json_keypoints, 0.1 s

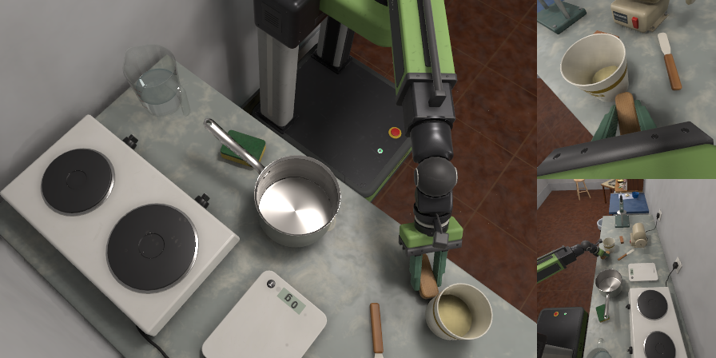R 522 -552 846, 45 -38 -81, -65 -76 0, 35. Camera 397 -909 1852, -25 30 -92, 77 64 -1
{"arm": {"points": [468.5, -506.2, 943.3, 540.3, -531.4, 846.5, 504.4, -573.1, 846.4]}}

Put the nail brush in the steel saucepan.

{"arm": {"points": [468.4, -506.3, 943.1, 537.0, -535.3, 846.3, 507.4, -569.7, 846.3]}}
